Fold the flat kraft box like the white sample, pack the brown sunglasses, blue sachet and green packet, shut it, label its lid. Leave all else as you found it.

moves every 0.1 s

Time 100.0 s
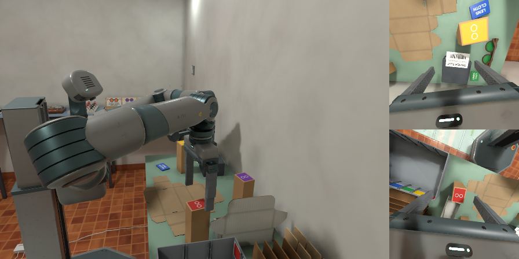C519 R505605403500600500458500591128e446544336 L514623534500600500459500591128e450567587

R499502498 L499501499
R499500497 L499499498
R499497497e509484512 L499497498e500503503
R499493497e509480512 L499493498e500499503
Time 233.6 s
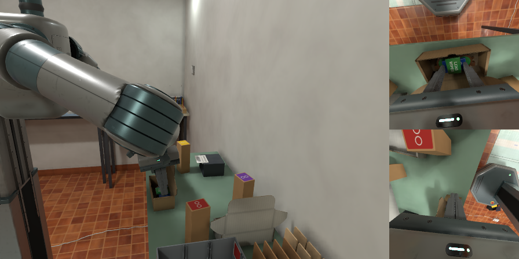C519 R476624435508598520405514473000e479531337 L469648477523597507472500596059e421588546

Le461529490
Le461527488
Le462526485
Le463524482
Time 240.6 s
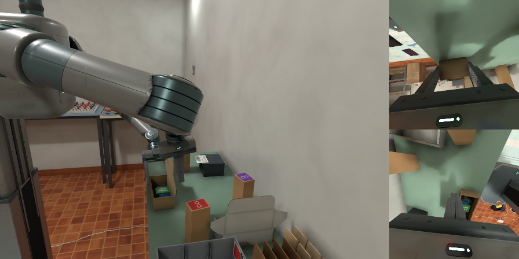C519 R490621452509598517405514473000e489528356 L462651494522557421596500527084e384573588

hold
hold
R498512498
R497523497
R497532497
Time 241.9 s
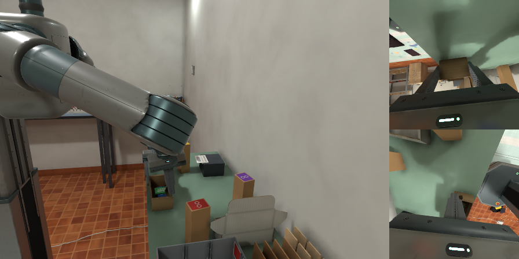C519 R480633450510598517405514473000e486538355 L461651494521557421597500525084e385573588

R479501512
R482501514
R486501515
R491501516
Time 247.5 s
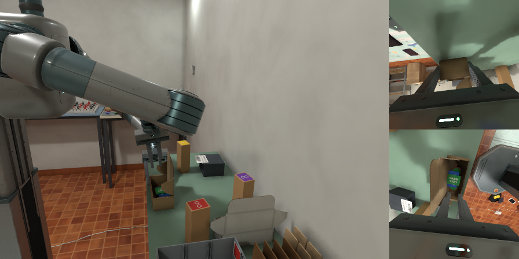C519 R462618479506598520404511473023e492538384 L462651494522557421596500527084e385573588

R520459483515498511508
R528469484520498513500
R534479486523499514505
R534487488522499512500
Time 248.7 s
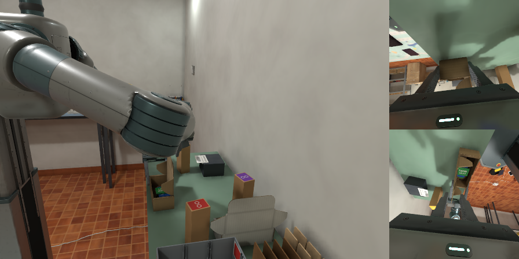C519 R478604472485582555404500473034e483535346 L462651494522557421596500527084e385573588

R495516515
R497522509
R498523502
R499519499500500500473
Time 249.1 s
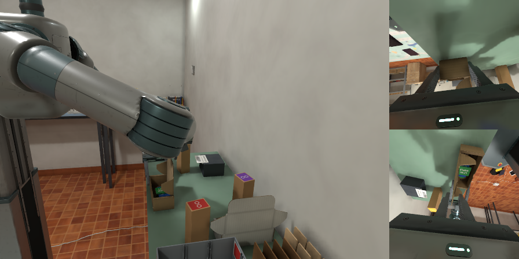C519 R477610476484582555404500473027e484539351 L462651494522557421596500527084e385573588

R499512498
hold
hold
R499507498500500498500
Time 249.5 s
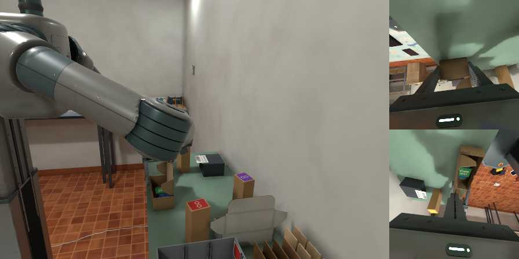C519 R477611476485582556404500473001e484540351 L462651494522557421596500527084e385573588

R499508498503499490500
R497509498506499480500
R496511498508499472500e481545501
R496512498509499468500e468566498
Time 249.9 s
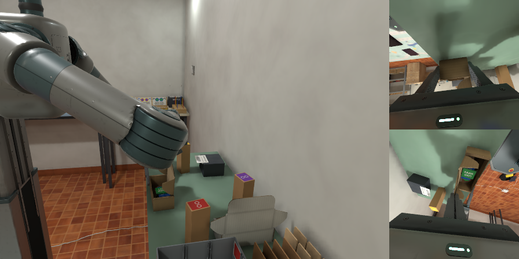C519 R477611476500580560406520474001e480544347 L462651494522557421596500527084e385573588

R499514498510500466500e460573499
R500515499510500465500
R501516499510500465500
R501517499510500465500
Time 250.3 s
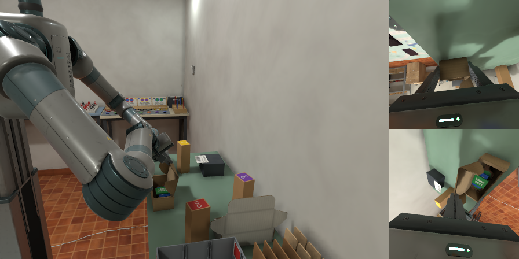C519 R476614476532565568423560479001e464567341 L462651494522557421596500528084e385573588

R501517499510500465500
R501516499510500466500
R502515499509500468500
R502514499509500471500
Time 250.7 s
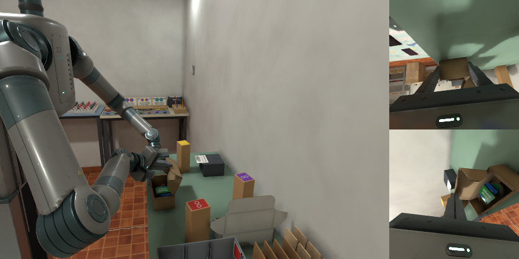C519 R477618476554538575455588488001e443583337 L462651494523557421596500528084e385573588

R504513500508500474500e449539516
R504512500507501475500e442540520
R504512499506501477500e445537524
R503512498505501480500
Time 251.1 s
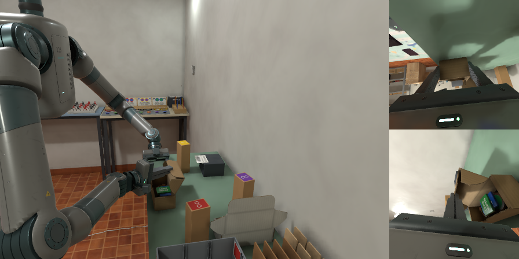C519 R477622477561513578484599496001e421595339 L462651495522558421596500528084e385573588

R503510497504501486500
R502506497502501492537
hold
R501503498
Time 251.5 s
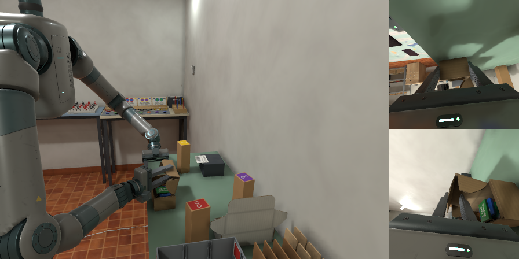C519 R478624477563503578497600499039e416598342 L462651494523558421596500528084e385573588

hold
R499503498500501501500
R487502494498501506500e480509507
R472499489497501512500e474506499
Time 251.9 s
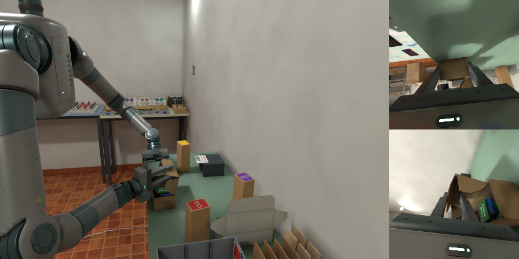C519 R478624477563504577495600498038e415599341 L462651494523558421596500527084e385573588

R458495485495500517500
R452491483494500521500
R456489485493500525500
R471483490492500527500
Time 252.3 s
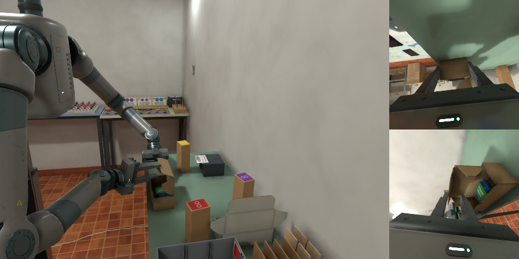C519 R463621472560524576472596493038e411595333 L461651494522558421596500527084e385573588

R486477495492499528500
R497471498491499529500
R503468500490499531500e583482535
R511470502490499531506e588476543
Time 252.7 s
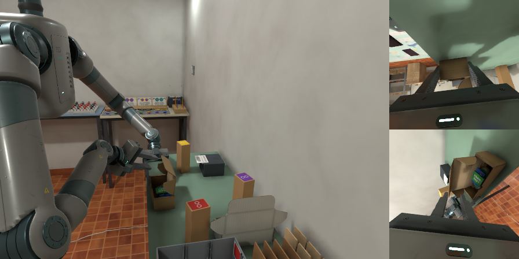C519 R460611472547550573441579485038e431588334 L462651494522557421596500527084e385573588

R524478506490499531500e588469546
R538488509490499529512
R548496512491500527500
R548500512493500523504
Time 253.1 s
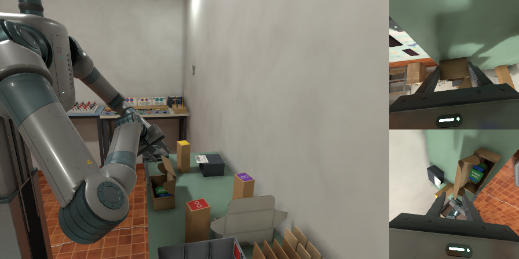C519 R471605475525570566418552476052e456575342 L462651494522557421596500527084e385573588

R539502510495500519500
R527501507497500513500
R513501503
R505501500
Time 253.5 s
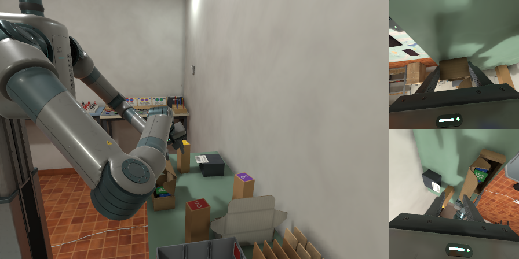C519 R482606478512577563410535474056e466568347 L462651494522557421596500527084e385573588

hold
hold
hold
hold
R493510496
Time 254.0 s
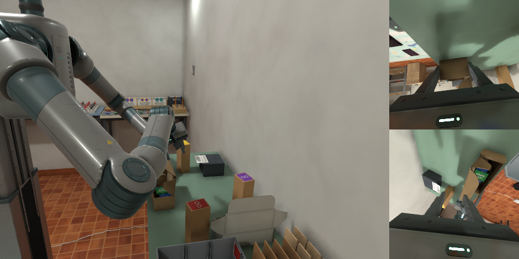C519 R482606478512577563410535474056e466568347 L462651494522557421596500527084e385573588

R487519494
R482527492
R484528493
R489530495
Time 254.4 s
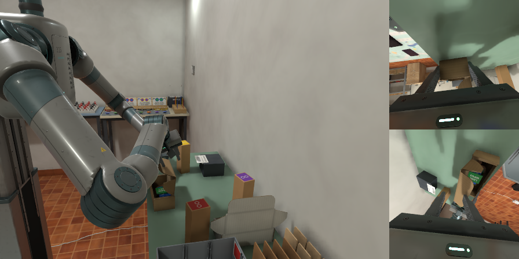C519 R477614476512577563410535474056e462571345 L462651494522558421596500527084e385573588

R496530497
R502527499
R505522500
R505514500
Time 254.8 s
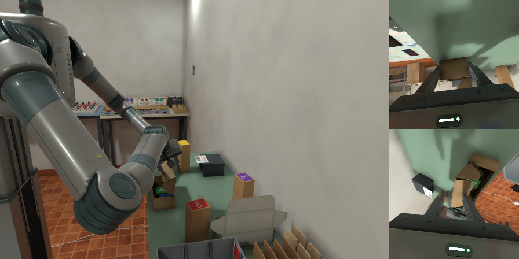C519 R477622476511577563410534475056e459575345 L462651494522558421596500527084e385573588

R502509499500500500482
R491507496
R481508493500501500495
R475510491
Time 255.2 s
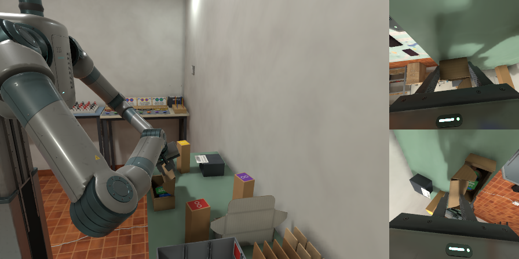C519 R474624475512577563409534475034e457576344 L462651494522558421596500527084e385573588

R476512491
R480514492
R483515493
R486517494
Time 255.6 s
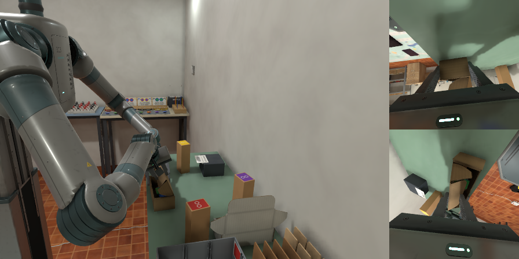C519 R467628473512577563409534475034e452579342 L462651494522557421596500527084e385573588

R488518495
R490521496499500500497
R492521496499500500510
R496519497499500501505
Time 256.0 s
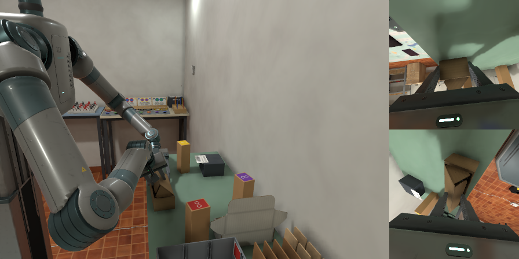C519 R464634473512577563410535475045e448582341 L462651494522557421596500527084e385573588

R499515498500500501500
R496510497
R490507495
R484508493
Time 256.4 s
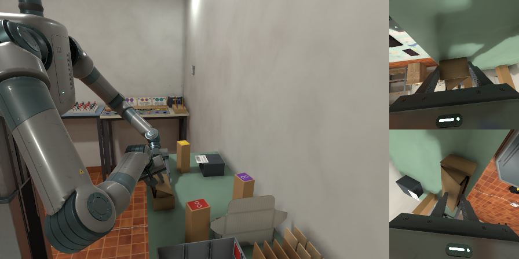C519 R463637472512577563410535475039e447583341 L461651494522557421597500526084e385573588

R480510492
R481512493
R487513495
R493514496
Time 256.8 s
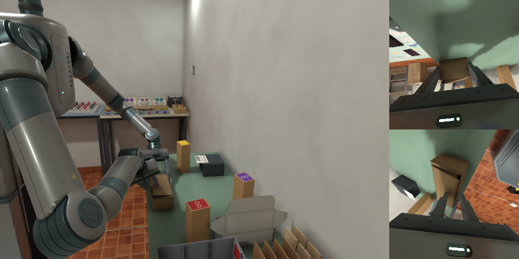C519 R458640471512576563410535475039e443585339 L461651494521557421597500526084e385573588

R496514497
R497513497
R497513497
hold
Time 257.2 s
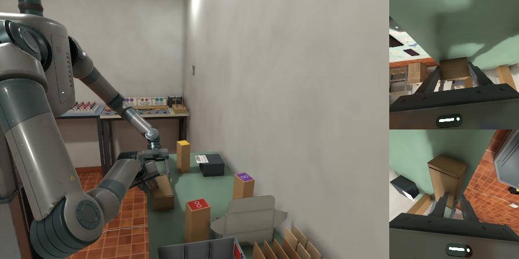C519 R458642471513576564410536475039e441585339 L461651494521557421597500526085e385573588

hold
hold
R495490498498500501500 L501500499501499500518
R496473500498500500500
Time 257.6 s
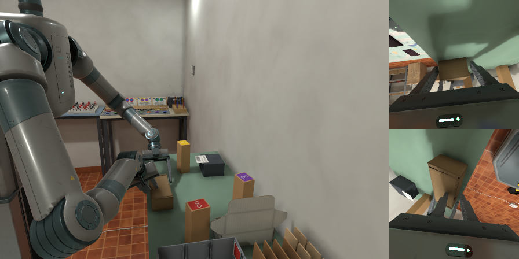C519 R457641470513577563410535475038e441586339 L462651494522558421596500526102e385573588

R506460512498502493500
R517460526498505485500 L498498500
R528473541498507477500 L494491511
R536484550497509472500 L490481525
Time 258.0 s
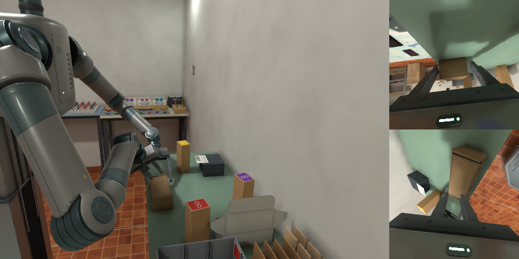C519 R463629480530575560417551478038e444589349 L461649497522558422596500527102e384572589

R540495554497510469500 L487473536502500501500
R540499555497511468496 L486470540505500502500
R539503554497511468500e488523590 L484469541512500504500
R538506553497510468500e488517589 L483469543519500506500
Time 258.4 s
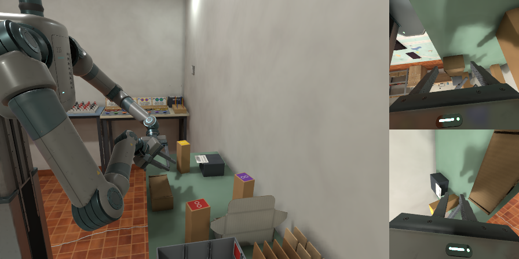C519 R478629499562560550438577484034e441599374 L457639511521565427596500527102e378561598

R537509552497510469500e487511588 L482470543524501507500
R536511551497509470496e486506586 L482470544526501508460
R533512544497507476500e490499578 L481471544526501509460
R531513536498504484500 L482471543526500509460
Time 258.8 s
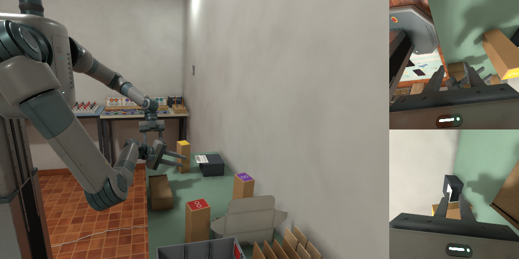C519 R491632516583538541465592486030e437602398 L451628528515585450596499527062e377545606

R526512524499502491500 L484475536522500507460
R520510515 L487481527517500506460
R511507506 L492489514510501504471
L496495505
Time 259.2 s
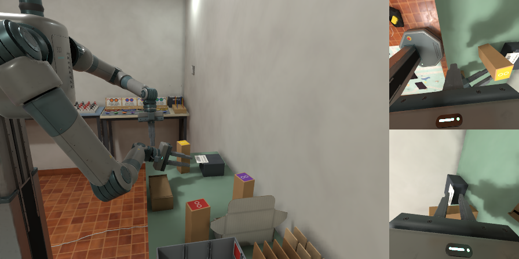C519 R497635522585534540470594486030e438601407 L448621538510594467596499527000e377538608

hold
hold
hold
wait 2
R507503503
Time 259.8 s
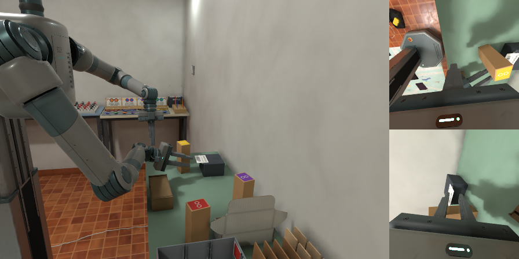C519 R498635522585534540469594486030e438600407 L448621538509594467596500527000e378538608

R514505507
R520505511
R520504511
R516502510
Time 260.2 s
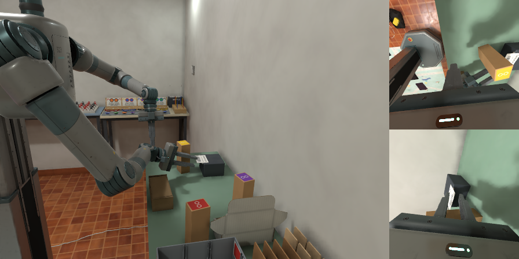C519 R504637526585534540469594486030e440599411 L448621538509594467596500527000e378538608

R512501507
R507500504
hold
hold
